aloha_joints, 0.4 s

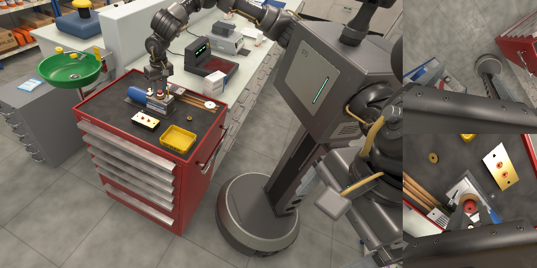R joints 112 19 -130 79 -62 26 -147, 615 -245 998, 0 0 -100, 90 43 0, 33. L joints -13 141 19 99 -78 48 120, 420 478 1256, 0 0 -100, 0 -100 0, 110. Torso joints 754. Camera 664 564 1576, -22 -66 -72, -97 21 10
[-0.229, 2.458, 0.333, 1.733, -1.368, 0.838, 2.087, 1.00, 1.960, 0.339, -2.261, 1.382, -1.091, 0.458, -2.564, 0.30, 0.754]

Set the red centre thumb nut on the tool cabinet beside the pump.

[-0.230, 2.458, 0.333, 1.732, -1.368, 0.838, 2.086, 1.00, 1.939, 0.350, -2.212, 1.369, -1.140, 0.436, -2.331, 0.31, 0.754]
